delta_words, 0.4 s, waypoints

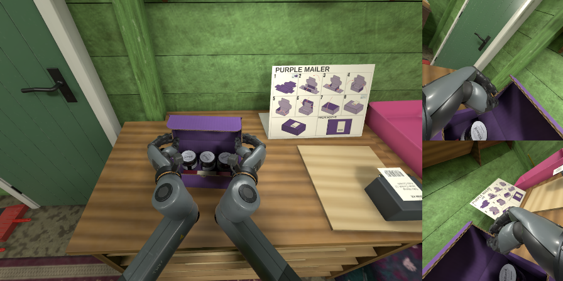R 95 415 421, -35 20 92, 93 -2 36, 0, tips 17 39 122, 24 56 124, 6 56 124, -14 42 57. L -121 417 424, 33 20 92, 94 1 -34, 2, tips 16 -37 123, 24 -56 125, 6 -55 124, -13 -42 57. Base. Head 0 45. Camera 581, 0 71 71, 100 0 0

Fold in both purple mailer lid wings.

R left 2 down 27 near 17 tipnear 1 ccw 1 close 1t502512496i499491497m500493497r500500500 L right 4 down 26 near 17 tipnear 1 cw 1 close 2t502486495i499512497m500507497r500501500 B500500500
